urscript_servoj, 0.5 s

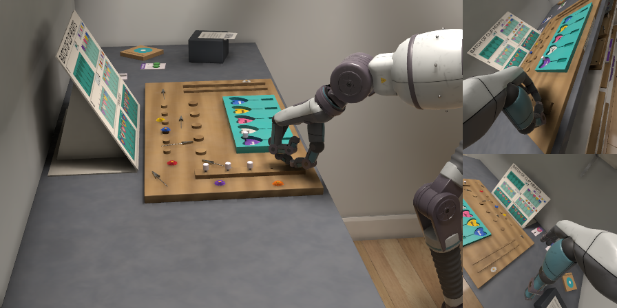R joints 26 143 -35 123 -22 7 153, 537 -547 283, 0 0 -100, 100 0 0, 119, tips 21 -14 152, 30 130 154, 6 130 155. L joints 101 51 -92 102 78 -36 -13, 746 133 33, 15 1 -99, -46 88 -7, 0, tips 24 -43 133, 27 -70 135, 9 -54 85. Torso joints 441. Camera 1542 1374 696, -43 -81 -40, -88 47 0
servoj([0.4591, 2.4915, -0.6083, 2.1461, -0.3905, 0.1159, 2.6714]) # right
rq_move(0) # right
set_thumb([0.021, -0.014, 0.152]) # right
set_index([0.030, 0.130, 0.154]) # right
set_middle([0.006, 0.130, 0.155]) # right
servoj([1.7585, 0.8932, -1.6090, 1.7743, 1.3536, -0.6321, -0.2308]) # left
rq_move(255) # left
set_thumb([0.024, -0.043, 0.133]) # left
set_index([0.027, -0.070, 0.135]) # left
set_middle([0.009, -0.054, 0.085]) # left
set_torso([0.441])

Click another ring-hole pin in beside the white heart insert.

servoj([1.7638, 0.8940, -1.6051, 1.7762, 1.3594, -0.6403, -0.2320]) # left
set_thumb([0.025, -0.047, 0.131]) # left
set_index([0.028, -0.066, 0.133]) # left
set_middle([0.009, -0.055, 0.079]) # left
